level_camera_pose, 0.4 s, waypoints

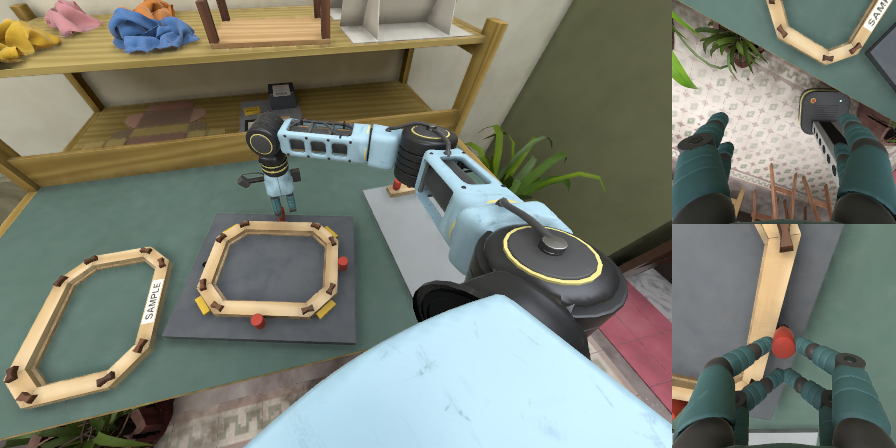R -137 487 439, 0 100 0, -25 0 97, 18, tips 19 -17 130, 19 17 130, -19 5 127, -19 -6 127. L -472 325 -95, 0 100 0, 78 0 62, 112, tips 19 66 131, 19 -66 131, -19 -66 131, -19 66 131. Base. Head -39 52. Camera 1428, 0 79 62, 100 0 0
R466622360500600500475500597018t500500500i500500500m500500500r500500500 L382581226500600500578500562112t500500500i500500500m500500500r500500500 B500500500 E500500

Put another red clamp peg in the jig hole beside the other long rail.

R466625360501600501475499597003t500521491i498466480m500479487r500521487
